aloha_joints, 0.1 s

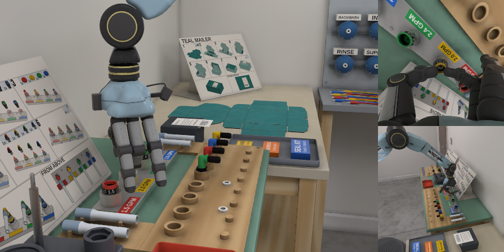R joints 22 58 16 78 -19 47 -109, 842 -169 51, 0 0 -100, -32 95 0, 11, tips 0 -19 158, 30 99 175, 0 15 161, -30 95 176. Torso joints 602. Camera 844 692 375, -14 -95 -28, -99 15 0
[0.381, 1.013, 0.280, 1.356, -0.325, 0.817, -1.901, 0.07, 0.000, -0.019, 0.158, 0.030, 0.099, 0.175, 0.000, 0.015, 0.161, -0.030, 0.095, 0.176, 0.602]

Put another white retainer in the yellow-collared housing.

[0.381, 1.014, 0.280, 1.355, -0.325, 0.817, -1.902, 0.11, 0.000, -0.023, 0.158, 0.030, 0.099, 0.175, 0.000, 0.018, 0.161, -0.030, 0.095, 0.176, 0.602]
